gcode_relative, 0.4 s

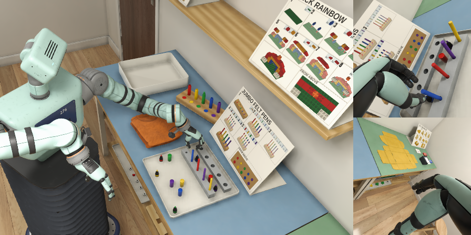R 478 -144 1187, 0 0 -100, 100 0 0, 81, tips 13 -10 103, 18 89 104, 3 90 105. L 482 396 910, 0 0 -100, -86 -52 0, 23, tips 12 -21 105, 18 -57 105, 3 -57 105. Base. Camera 1005 -553 2064, -41 62 -67, 81 58 5

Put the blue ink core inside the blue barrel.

T2 G91 G1 X1.3 Y1.5 Z-10.8 A0.2 B0.1 C0.1 S22.8
